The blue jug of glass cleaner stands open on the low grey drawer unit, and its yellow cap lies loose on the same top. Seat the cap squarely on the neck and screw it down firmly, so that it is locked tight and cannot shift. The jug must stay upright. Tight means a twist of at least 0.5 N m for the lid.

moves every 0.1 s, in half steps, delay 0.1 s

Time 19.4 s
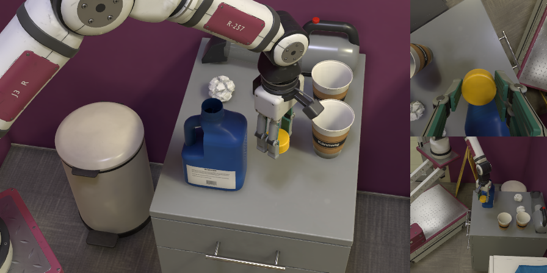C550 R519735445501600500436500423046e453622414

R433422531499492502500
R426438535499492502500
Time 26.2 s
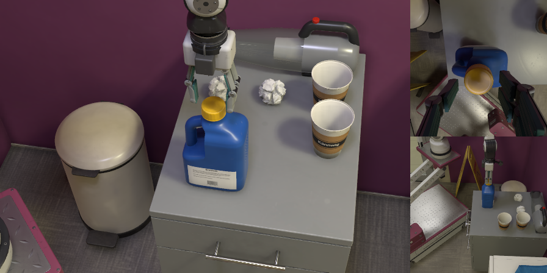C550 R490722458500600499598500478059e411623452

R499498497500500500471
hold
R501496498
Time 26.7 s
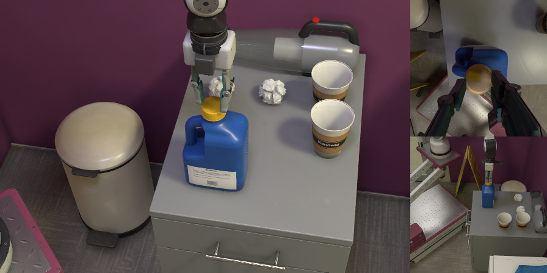C550 R490722458500600499598500478029e411623452

hold
R498498499
R498510499
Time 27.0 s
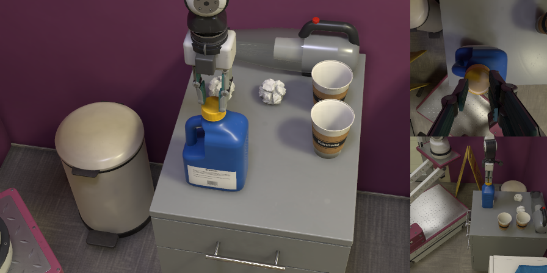C550 R490722458500600499598500478030e411623452

R499522497
R498526495
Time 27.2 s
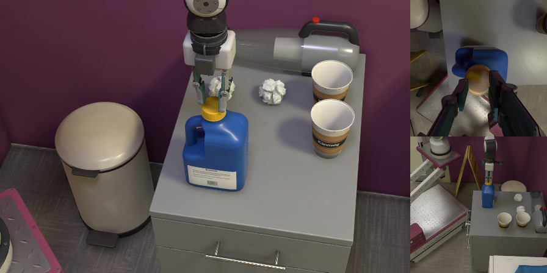C550 R490723458500600499598500478030e412623452

R498534495500502500500
R498538495500516500500
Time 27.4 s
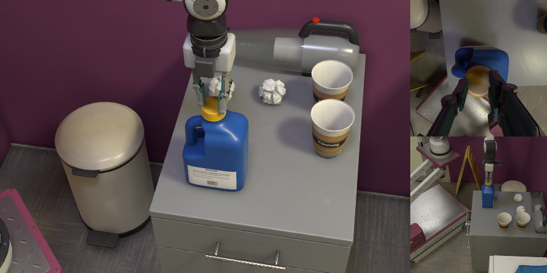C550 R490724458500600500598500478030e412623452

R498538495499532502500
R495538496497538501497
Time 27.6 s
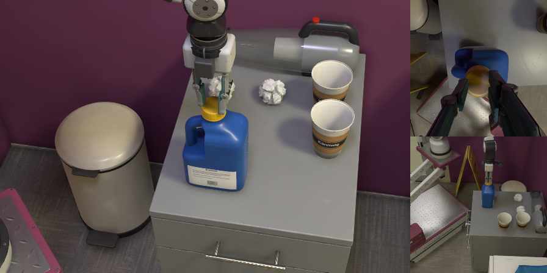C550 R490724458500600501597500474031e412624452

R495538496497536501508
R495538496497526501490
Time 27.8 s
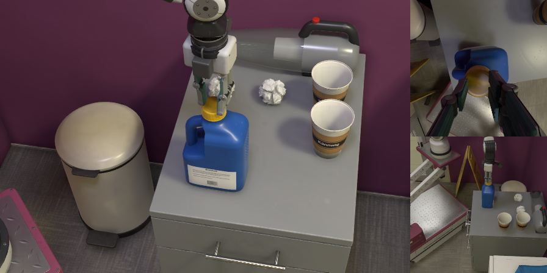C550 R490724458500600501592500462030e411625453

R495538496499514502490
Re505522517
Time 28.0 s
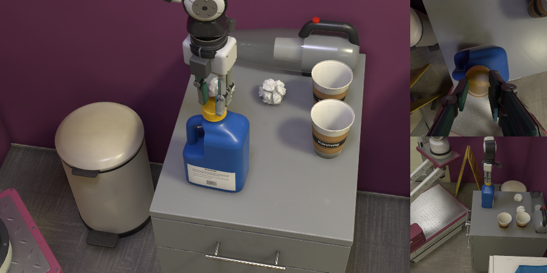C550 R491724458501600500589499454030e411625454

R495538496499504502505
R495538496497502501507
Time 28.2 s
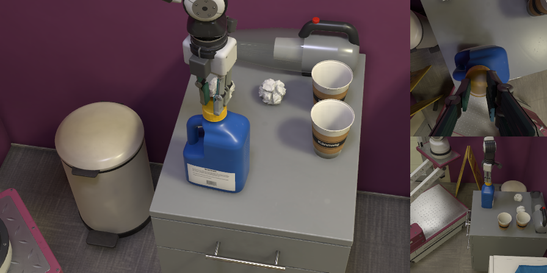C550 R491724458500600501588500452023e411626455

hold
R495534496499502502500
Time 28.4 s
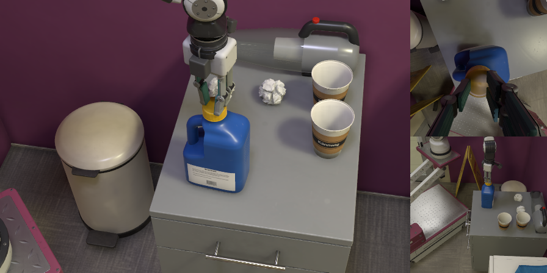C550 R491724458501600500588499452031e411626455

hold
hold
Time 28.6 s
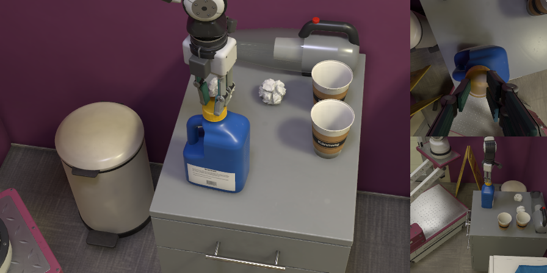C550 R491724458501600500588500452029e411626455

R495514496
R495492496499500502500
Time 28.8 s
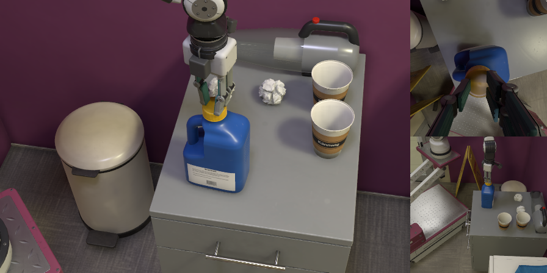C550 R491724458501600501588500452029e411626455

R495464496499500502503
R498436495500500500540
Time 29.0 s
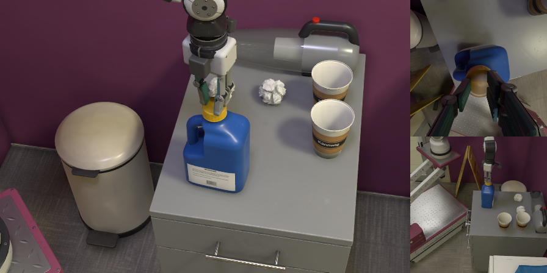C550 R490723458500600500588500452028e410626455

R499418497500500500540
R501412498500500500540
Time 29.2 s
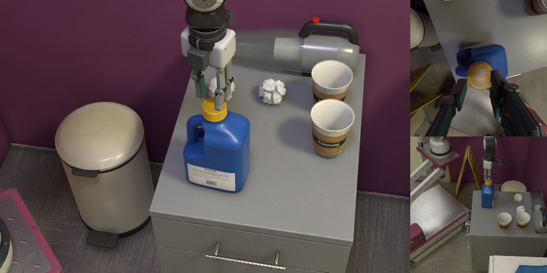C550 R490717457500600500588500452043e409623453

R501416498500500500540
R499430497500500500540
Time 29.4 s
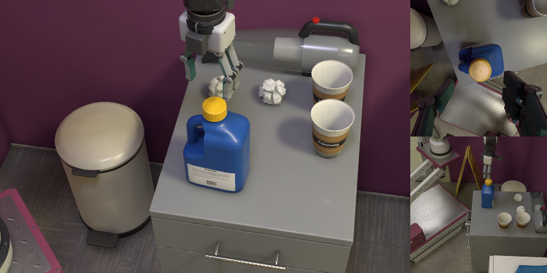C550 R490708457500600500588500452074e407619450

R499450497500500500526
R499468497
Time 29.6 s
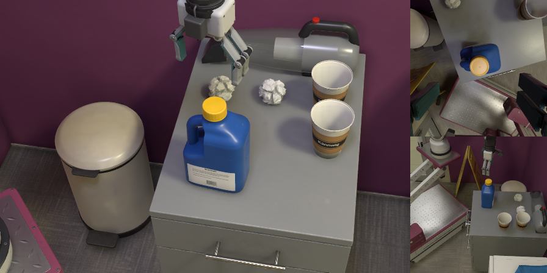C550 R490700457500600500588500452115e405617448

R501484498
hold
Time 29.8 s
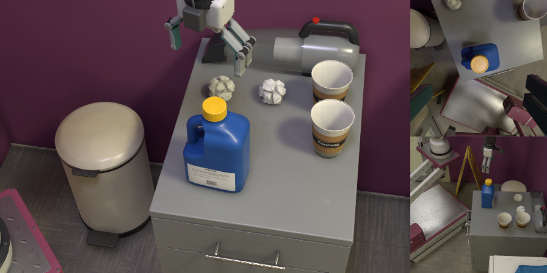C550 R490697457500600500588500452120e405616447

hold
hold
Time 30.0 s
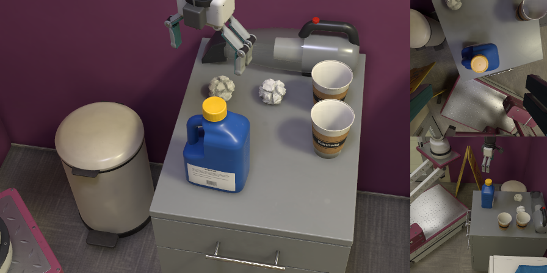C550 R490696457500600500588500452120e405616447

hold
hold
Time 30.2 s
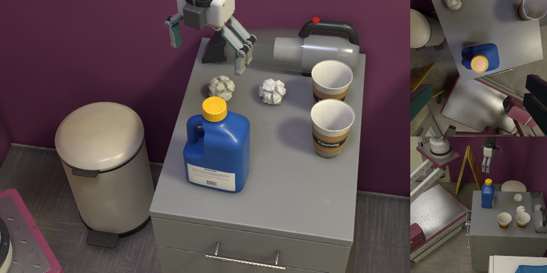C550 R490696457500600500588500452120e405616447

hold
R501498498
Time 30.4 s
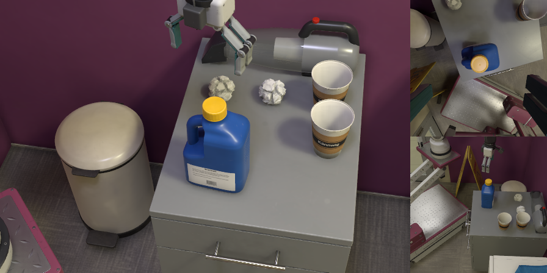C550 R490696457500600500588500452120e405616447

hold
hold
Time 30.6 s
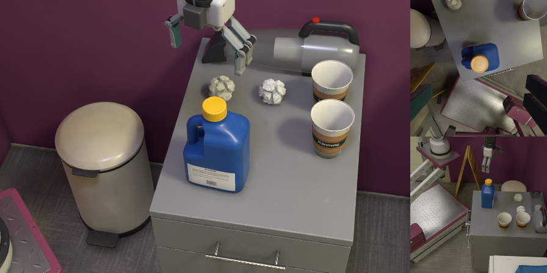C550 R490696457500600500588500452120e405616447

hold
hold
hold
R499498497
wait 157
done
